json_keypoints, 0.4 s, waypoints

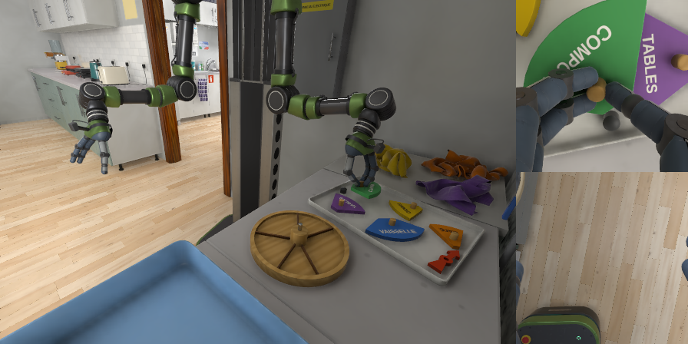R 571 -261 64, 45 -2 -89, 6 -100 5, 126, tips 0 -75 146, 12 74 147, -12 74 147. L 219 559 73, 10 22 -97, 70 -71 -9, 4, tips 0 10 144, 12 -12 146, -12 -11 146. Base. Camera 949 590 417, -79 -42 -44, -49 87 3
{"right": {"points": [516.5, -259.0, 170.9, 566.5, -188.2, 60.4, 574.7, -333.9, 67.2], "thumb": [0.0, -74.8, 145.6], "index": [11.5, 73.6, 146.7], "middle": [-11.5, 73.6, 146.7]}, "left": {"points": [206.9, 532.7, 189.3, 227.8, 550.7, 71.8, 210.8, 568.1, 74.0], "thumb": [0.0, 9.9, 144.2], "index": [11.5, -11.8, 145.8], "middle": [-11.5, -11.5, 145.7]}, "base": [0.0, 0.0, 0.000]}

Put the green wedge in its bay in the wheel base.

{"right": {"points": [516.4, -259.0, 170.9, 566.5, -188.0, 60.5, 574.6, -333.7, 67.2]}, "left": {"points": [226.6, 489.2, 193.8, 256.1, 524.7, 82.6, 249.9, 542.8, 88.5], "thumb": [0.0, 5.3, 142.3], "index": [11.5, -7.0, 144.0], "middle": [-11.5, -7.7, 144.2]}, "base": [0.0, 0.1, 0.000]}
